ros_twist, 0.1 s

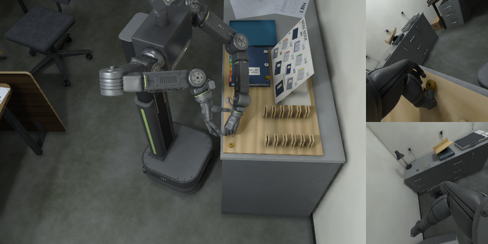R 496 -345 516, 83 20 -53, -4 -91 -41, 81, tips 13 -10 103, 18 89 104, 3 90 105, -11 90 102, -24 88 86. L 415 -81 26, 0 0 -100, 14 99 0, 21, tips 13 -16 91, 13 -63 91, 5 -36 62, -8 -34 56, -18 -32 50. Base. Camera 765 -1049 1624, -31 48 -82, 89 44 -8

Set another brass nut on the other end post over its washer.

right_twist: {linear: {x: 0.000, y: 0.000, z: 0.000}, angular: {x: 0.00, y: 0.00, z: 0.00}}
right_gripper: {position: 0.081}
right_thumb: {thumb_x: 0.000, thumb_y: 0.000, thumb_z: 0.000}
right_index: {index_x: 0.000, index_y: 0.000, index_z: 0.000}
right_middle: {middle_x: 0.000, middle_y: 0.000, middle_z: 0.000}
right_ring: {ring_x: 0.000, ring_y: 0.000, ring_z: 0.000}
right_little: {little_x: 0.000, little_y: 0.000, little_z: 0.000}
left_twist: {linear: {x: 0.000, y: 0.005, z: -0.036}, angular: {x: 0.00, y: 0.00, z: 0.00}}
left_gripper: {position: 0.021}
left_thumb: {thumb_x: 0.000, thumb_y: 0.000, thumb_z: 0.000}
left_index: {index_x: 0.000, index_y: 0.000, index_z: 0.000}
left_middle: {middle_x: 0.000, middle_y: 0.000, middle_z: 0.000}
left_ring: {ring_x: 0.000, ring_y: 0.000, ring_z: 0.000}
left_little: {little_x: 0.000, little_y: 0.000, little_z: 0.000}
cmd_vel: {linear: {x: 0.000, y: 0.000}, angular: {z: 0.00}}
